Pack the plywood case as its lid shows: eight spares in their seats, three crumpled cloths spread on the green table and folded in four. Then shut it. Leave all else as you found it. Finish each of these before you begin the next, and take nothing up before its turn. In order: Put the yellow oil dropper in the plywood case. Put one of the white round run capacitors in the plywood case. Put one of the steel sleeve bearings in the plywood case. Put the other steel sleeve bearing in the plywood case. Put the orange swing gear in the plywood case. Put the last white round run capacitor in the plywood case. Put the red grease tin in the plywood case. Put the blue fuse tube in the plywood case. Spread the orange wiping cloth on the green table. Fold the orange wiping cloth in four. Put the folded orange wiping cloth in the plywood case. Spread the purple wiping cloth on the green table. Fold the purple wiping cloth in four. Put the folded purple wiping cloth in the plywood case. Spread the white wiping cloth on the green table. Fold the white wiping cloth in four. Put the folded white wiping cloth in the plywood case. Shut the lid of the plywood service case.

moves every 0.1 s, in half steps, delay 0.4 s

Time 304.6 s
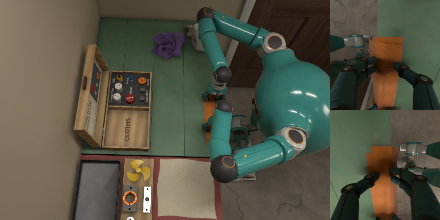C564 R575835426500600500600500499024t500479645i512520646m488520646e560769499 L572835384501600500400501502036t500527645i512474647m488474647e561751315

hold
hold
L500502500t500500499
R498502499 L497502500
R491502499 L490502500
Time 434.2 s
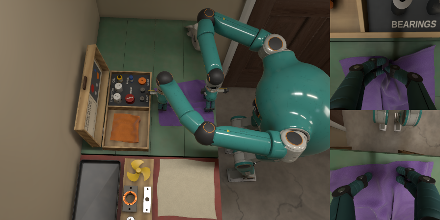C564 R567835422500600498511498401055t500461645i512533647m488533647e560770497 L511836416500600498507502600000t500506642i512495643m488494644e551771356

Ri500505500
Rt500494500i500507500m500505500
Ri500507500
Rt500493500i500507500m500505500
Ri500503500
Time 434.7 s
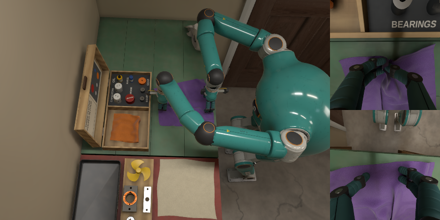C564 R567835422500600499511499401065t500457645i512538646m488539646e560770497 L511836416500600498507502600000t500506642i512495643m488494644e551771356

Rt500493500i500504500m500504500
Rm500503500
Ri500504500
hold
Rt500499500i500501500
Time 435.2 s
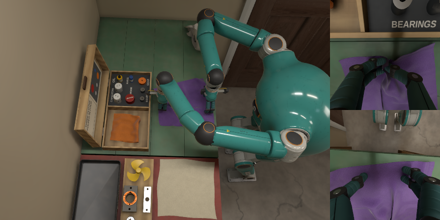C564 R567835422500600498511498401077t500451645i512545646m488544647e560770497 L511836416500600498507502600000t500506642i512495643m488494644e551771356

Rt500500501i500499500
Rt500501501
hold
Rt500502500
hold
R500504500t500503500
Rt500503500
Rt500504500
R500498500500500500500
R500494500498500499500t500504500
R500486500i500498500m500498500
R500480500t500506500i500494500m500494500
R500478503t500502500i500496500m500497500
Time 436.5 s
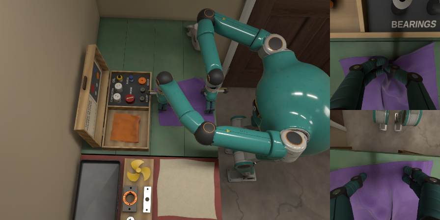C564 R567835422500600499511499401079t500451645i512548646m488547647e560769496 L511836417500600498507502600000t500506642i512495643m488494644e551771356

R500480510500498500500t500506500i500494500m500495500
R498484516500496500500t500517498i500486499m500486499
R498492520498494499500t500505500i500495500m500495500
R498498520498494499500t500505500i500495500m500495500
R499500519500496500500t500502500i500498500m500498500
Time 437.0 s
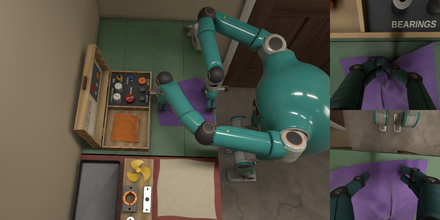C564 R567830423500600498512498401069t500456645i512543646m488543647e561767498 L511836416500600498507502600000t500506642i512495643m488494644e551771356

R499500512t500513498i500491499m500491499
R499500504500498500500t500503500i500498500m500498500
Rt500511498i500490499m500490499
Rt500494502i500502501m500502501
Rt500494501
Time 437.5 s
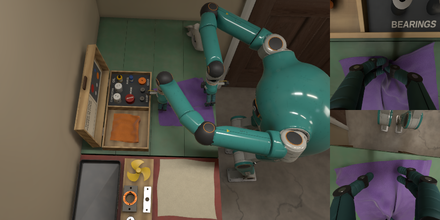C564 R567829427501600497515497401047t500469645i512533646m488532646e564766503 L511836417500600498507502600000t500506642i512495643m488494644e551771356

hold
Ri500502500
hold
hold
R500504500
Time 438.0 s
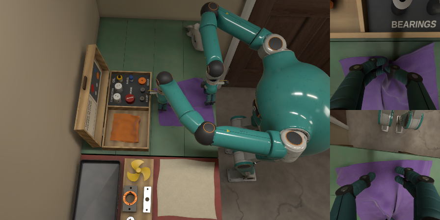C564 R567829428501600497516497401046t500468645i512531647m488531647e564766504 L511836416500600498507502600000t500506642i512495643m488494644e551771356

R500510500
R500514500
R500516500
R500518500
R500518500
R500514500
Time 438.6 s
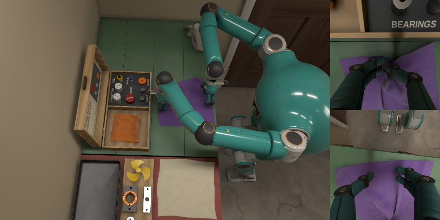C564 R566831427501600497516497401048t500467645i512532646m488532647e564768503 L511836417500600498507502600000t500506642i512495643m488494644e551771356

R500510500
hold
hold
hold
R500502500
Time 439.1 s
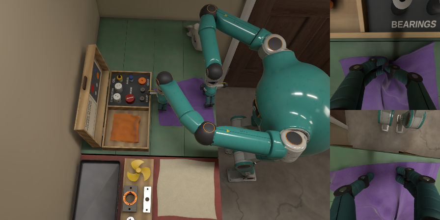C564 R566835428501600497516497401048t500467645i512532646m488532647e563770503 L511836417500600498507502600000t500506642i512495643m488494644e551771356

R500504500
R500506500
Rt500500501
hold
R500506500
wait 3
R500506500
Rt500503500i500498500m500497500
Rt500509498i500494499m500493499
Rt500514497i500490498m500489498
Rt500513497i500491498
Ri500493499m500493499
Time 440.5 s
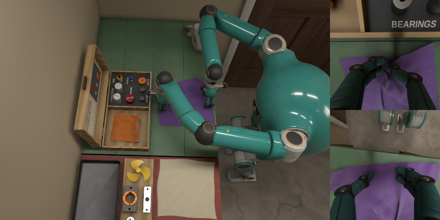C564 R566835428500600498516498401048t500467646i512532646m488531647e563770503 L511836417500600498507502600000t500506642i512495643m488494644e551771356

R500504500t500502500i500496500m500497500
R500504500t500500501i500498501
Rt500498502i500500501m500500501
R500506500
Rt500497502i500501501m500501501
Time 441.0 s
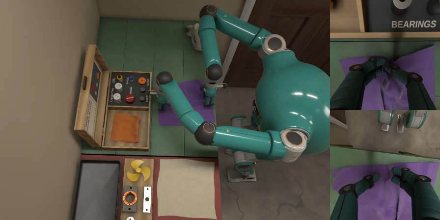C564 R566835427501600497516497401023t500481643i512521645m488520645e563770503 L511836416500600498507502600000t500506642i512495643m488494644e551771356

hold
Rt500495502i500503501m500504501
R500506500t500492502i500505501m500506501
Ri500506501m500506501
R499506502t500491502i500506501m500506500
Rt500491502i500505501m500505500
R500506503t500491502i500504501m500504500
Rt500491502i500504500m500501500
Rt500499501i500499500m500498500
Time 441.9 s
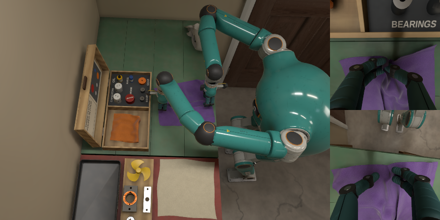C564 R567835427501600497516497401029t500478644i512524646m488524646e563770503 L511836416500600498507502600000t500506642i512495643m488494644e551771356

Rt500507499i500493499m500493499
Rt500515496i500486497m500487497
R500504500t500520493i500483495m500484495
R500504500t500516494i500486496m500486496
Rt500488505i500507503m500507503
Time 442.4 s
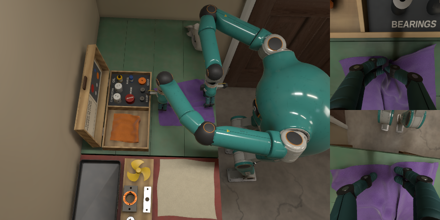C564 R566835427501600498516498401035t500475644i512527646m488527646e563770503 L511836416500600498507502600000t500506642i512495643m488494644e551771356

R500504500t500483507m500511504
R500500500i500512504 L500500500
Rt500490503i500509503m500507502
Rt500492502i500508502
Rt500492502m500501500
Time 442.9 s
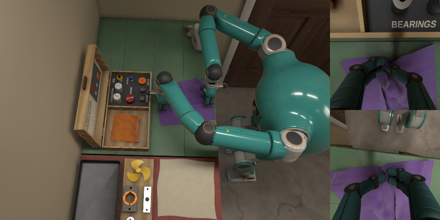C564 R567836428501600497516497401011t500486642i512514644m488515644e563771503 L511836417500600498507502600000t500506642i512495643m488494644e551771356

Rt500492502i500506501m500501500
Ri500505501
Rt500493502
Rm500499500
Rt500493502
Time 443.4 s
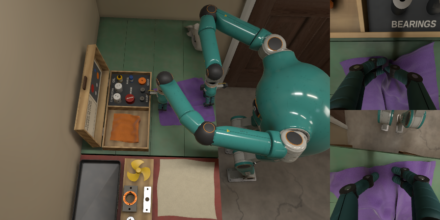C564 R567835427501600497516497401029t500477645i512523647m488523647e563770503 L511836416500600498507502600000t500506642i512495643m488494644e551771356

hold
R499502502t500493502
R500498503i500503501
R499492502i500501500m500501500
R500486500i500498499
R500482500t500502499i500497499
R500482500502500501500t500504499
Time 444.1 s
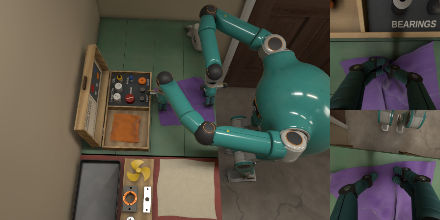C564 R567834427501600498516497401035t500473646i512527647m488523646e563770503 L511836416500600498507502600000t500506642i512495643m488494644e551771356

R500486500t500505499
R500490500
R500494500
hold
hold
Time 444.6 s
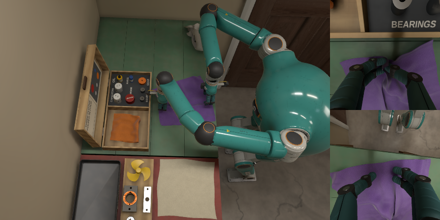C564 R567831428500600498516498401034t500473646i512525647m488524647e564768503 L511836416500600498507502600000t500506642i512495643m488494644e551771356

Rt500498500i500501500m500502500
R500498500t500496500i500503500m500504500
R499498502t500495500i500505500m500505500
R498498503500498500500t500497500i500503500m500503500
R498498503t500495500i500505500m500505500
R499498502503498500500t500497500
R499498502t500494500i500506500m500506500
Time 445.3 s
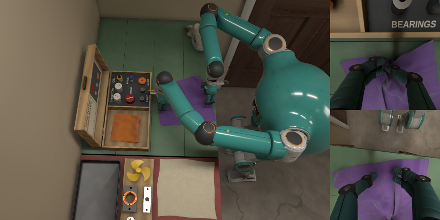C564 R567829428500600498516498401037t500472646i512526647m488526647e564767503 L511836416500600498507502600000t500506642i512495643m488494644e551771356

R499498502500498500500t500497500i500503500m500503500
R498498503500498500500t500493500i500507500m500507500
R499498504t500497500i500504500m500504500
Rt500494500i500506500m500506500
hold
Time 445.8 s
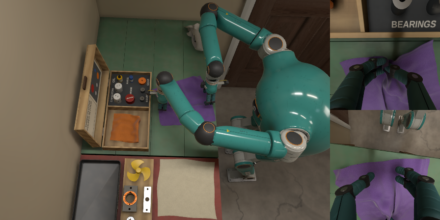C564 R566829428501600499518499402049t500466646i512533647m488533647e564767503 L511836416500600498507502600000t500506642i512495643m488494644e551771356

R499500502
hold
R500500500500498500500
hold
hold
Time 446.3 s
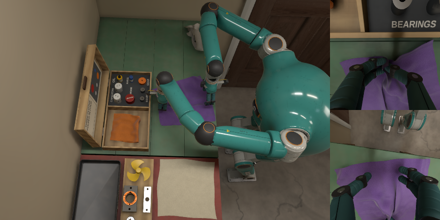C564 R566829429501600499519499402063t500459646i512539647m488539647e564767504 L511836417500600498507502600000t500506642i512495643m488494644e551771356

hold
R500504500
R500510500
R500514500
R500518500
R500518500
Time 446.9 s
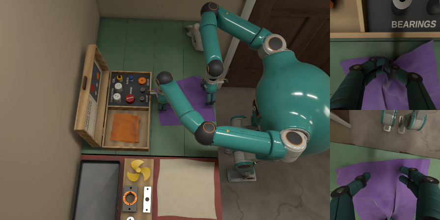C564 R566829429501600499519499402064t500459646i512540647m488540647e564767504 L511836417500600498507502600000t500506642i512495643m488494644e551771356

R500518500
R500514500
R500510500
R500506500
hold
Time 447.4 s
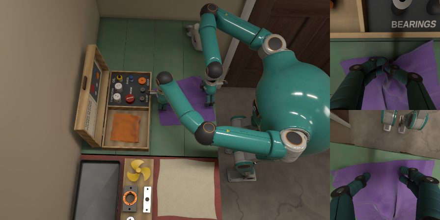C564 R566833429501600499519499402064t500459646i512540647m488540647e564770504 L511836417500600498507502600000t500506642i512495643m488494644e551771356

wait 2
Rt500500499
R500502500
R500506500
R500506500
R500506500
hold
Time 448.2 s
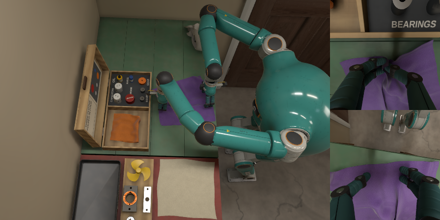C564 R566835429501600499519499402064t500459646i512540647m488540647e564771504 L511836417500600498507502600000t500506642i512495643m488494644e551771356

Rt500501501
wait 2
Ri500501500
hold
R500506500500500500500
Rt500501500i500501501
hold
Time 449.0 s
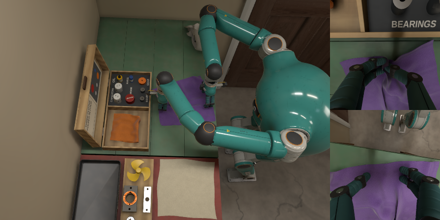C564 R566835429500600500519500402064t500459646i512540646m488540647e563771504 L511836417500600498507502600000t500506642i512495643m488494644e551771356

Ri500502501m500501500
hold
R500506500498500499500
R499508502496500499500
R499508502496500499500
R500508500496500499500
R500506500t500501500
Ri500499500
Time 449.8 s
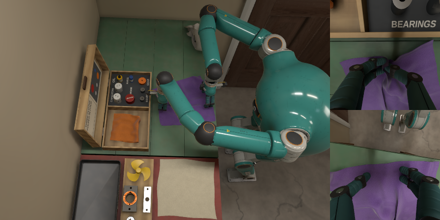C564 R566835429500600499519499402065t500459645i512540647m488540646e564771504 L511836417500600498507502600000t500506642i512495643m488494644e551771356

hold
R500508500t500509500i500492499m500492500
Rt500512500i500488499m500488500
Rt500508500i500493499m500493500
Rt500514498i500490499m500491499
Rt500527492i500481495m500481495
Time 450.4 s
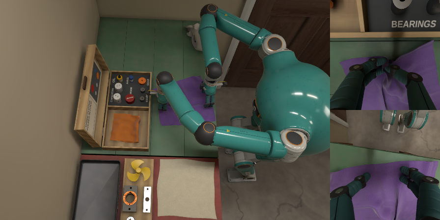C564 R566835429500600497519497402065t500459645i512540647m488540646e564771505 L511836417500600498507502600000t500506642i512495643m488494644e551771356

R500506500t500536486i500473492m500473491
R500504500t500527489i500477493m500477493
R500502500t500482507i500512504m500512504
R500502500t500471511i500521507m500520507
R500500500t500471509i500521505m500520505 L500500500
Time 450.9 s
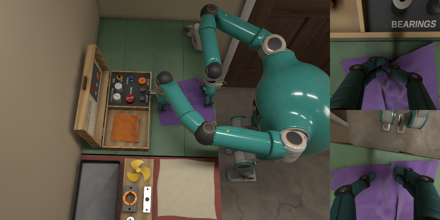C564 R566835429500600497519497402021t500482641i512521644m488521644e564771505 L511836416500600498507502600000t500506642i512495643m488494644e551771355

Rt500484504i500514503m500512502
Rt500489502i500508501m500503500
Rt500491502i500499500m500499500
Rt500491502i500496499
Rm500498500
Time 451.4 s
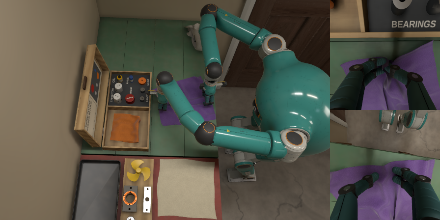C564 R566835429500600496519496402038t500473645i512529647m488529647e564771505 L511836416500600498507502600000t500506642i512495643m488494644e551771355

hold
hold
hold
Rt500494502
R500506503t500492501i500501500m500501499
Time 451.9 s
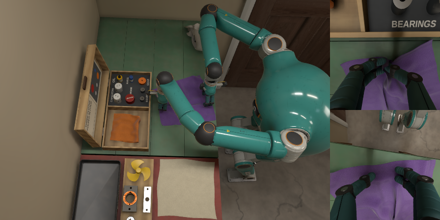C564 R566835429500600497519497402042t500470646i512529646m488528647e564771505 L511836416500600498507502600000t500506642i512495643m488494644e551771355

R500504503
R500500503m500501500
R500492503
R499486502501500498500t500506499i500497500m500497500
R500484500t500501499i500501500m500500501
R501486498t500506499i500501500m500501500
R500488500
R500490500m500501500
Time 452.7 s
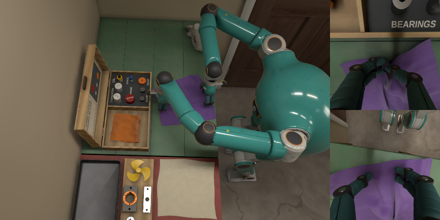C564 R566833429501600497519497402048t500463646i512529646m488529647e565770505 L511836417500600498507502600000t500506642i512495643m488494644e551771356

hold
hold
hold
R499500502502498501500t500499500i500501500m500501500
R498500503t500496500i500504500m500504500
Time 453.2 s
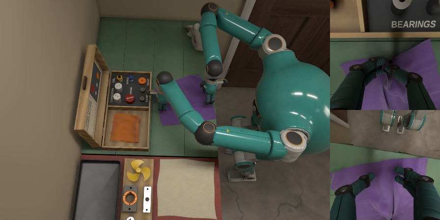C564 R566830429501600497519497402044t500469645i512530646m488530647e565768505 L511836417500600498507502600000t500506642i512495643m488494644e551771356

R498498503502498501500
R498498506502496501500t500496500i500504500m500504500
R498498506502494501500t500496500i500504500m500504500
R498498506t500496500i500504500m500504500
R498498503502498501500t500496500i500504500m500504500
R498498503502498501500
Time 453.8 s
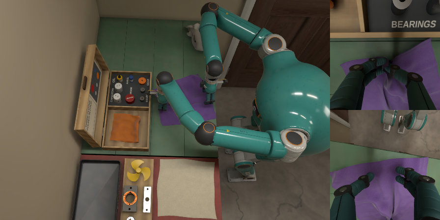C564 R566830430500600498521498402050t500466645i512533646m488533647e565768505 L511836417500600498507502600000t500506642i512495643m488494644e551771356

hold
hold
hold
R500506500
R500512500
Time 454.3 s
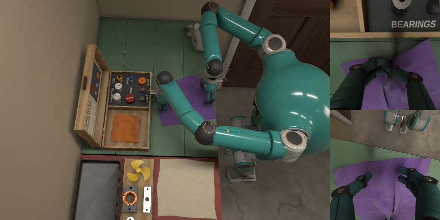C564 R565829431499600500524500403059t500461645i512537646m488538647e565768506 L511836417500600498507502600000t500506642i512495643m488494644e551771356

R501518498
R501520498
R500518500498498499500
R500514500
hold
R500502500
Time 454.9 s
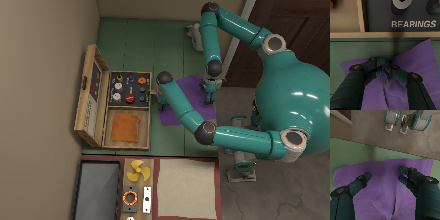C564 R565832431500600500524500403060t500461645i512538646m488538647e565770505 L511836417500600498507502600000t500506642i512495643m488494644e551771356

hold
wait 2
R500502500
R500504500
hold
R500504500
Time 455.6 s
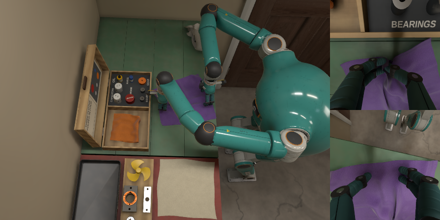C564 R565835431500600499525499403060t500461645i512538646m488538647e565771506 L511836417500600498507502600000t500506642i512495643m488494644e551771356

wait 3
Rt500508501i500492501m500491500
Rt500506500i500496500m500495500
R500502500t500521496i500485498m500485497
Rt500533488i500474493m500475493
Rt500535486i500471491m500472491
R500502500t500523490i500478493m500479493
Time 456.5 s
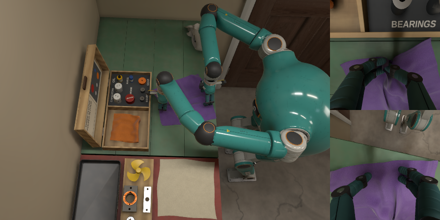C564 R565835431500600499525499403052t500464646i512534647m488533647e565771506 L511836417500600498507502600000t500506642i512495643m488494644e551771356

Rt500479509i500514505m500514505
R500500500t500470511i500521507m500519506
Rt500471509i500521506m500519505
Rt500488503i500511503m500508502
Rt500495501i500505501m500501500
